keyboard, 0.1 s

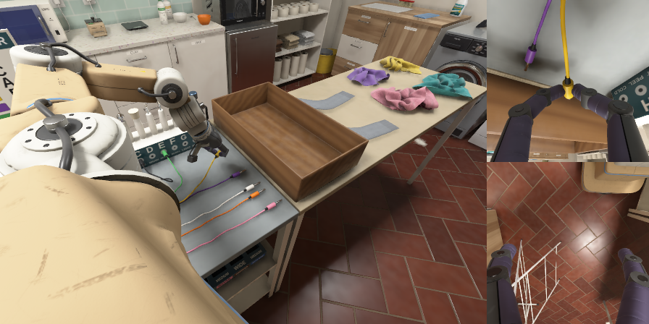R 496 337 -185, 0 100 0, -57 0 82, 126, tips 0 -74 146, 0 74 147. L -85 501 562, 20 89 41, -91 1 42, 6, tips 0 12 145, 0 -10 146. Base. Head 55 44. Camera 589, 0 70 72, 100 0 0

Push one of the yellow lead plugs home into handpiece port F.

L> a9 r3 w1 q4 x6
